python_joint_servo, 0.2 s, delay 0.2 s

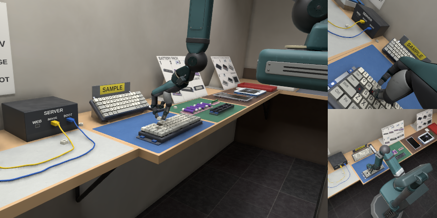R joints -10 48 132 -37 4, 484 92 893, 0 4 -100, 99 11 0, 5, tips 15 31 125, 16 59 125, 7 44 72. Torso joints 770. Camera -23 775 1138, 56 -79 -25, -80 -59 6
arm.servo_j([-0.173, 0.833, 2.297, -0.638, 0.074])
arm.gripper.move(0.005)
arm.move_thumb(0.015, 0.031, 0.125)
arm.move_index(0.016, 0.059, 0.125)
arm.move_middle(0.007, 0.044, 0.072)
torso.move(0.770)

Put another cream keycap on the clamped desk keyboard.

arm.servo_j([-0.167, 0.834, 2.298, -0.637, 0.069])
arm.gripper.move(0.003)
arm.move_thumb(0.015, 0.033, 0.124)
arm.move_index(0.016, 0.057, 0.126)
arm.move_middle(0.007, 0.043, 0.072)
